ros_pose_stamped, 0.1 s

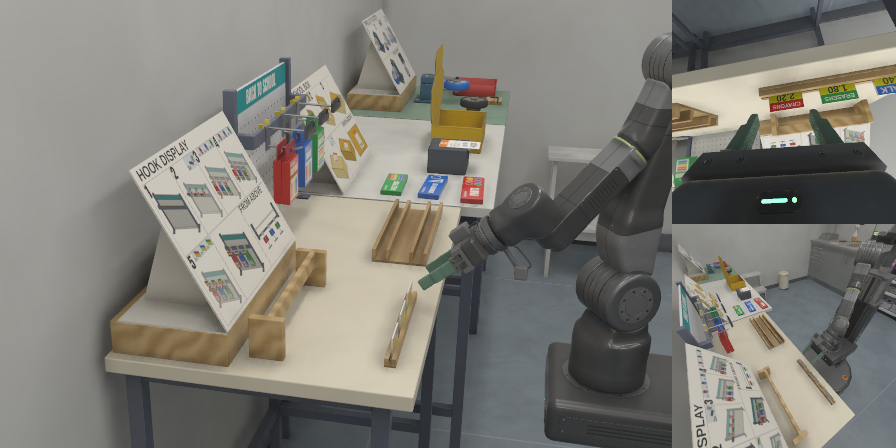R 405 106 872, 76 1 -64, 4 100 6, 72. Base. Camera 243 1537 1508, 22 -91 -35, -97 -24 1
pose: {position: {x: 0.4047, y: 0.1055, z: 0.8718}, orientation: {x: 0.029, y: 0.906, z: 0.020, w: 0.421}}
gripper: {position: 0.0724}
base: {forward: 0.0000, left: 0.0000, turn_left: 0.000}

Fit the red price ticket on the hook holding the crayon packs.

pose: {position: {x: 0.4003, y: 0.1097, z: 0.8667}, orientation: {x: -0.012, y: 0.907, z: 0.006, w: 0.421}}
base: {forward: 0.0001, left: 0.0000, turn_left: 0.000}
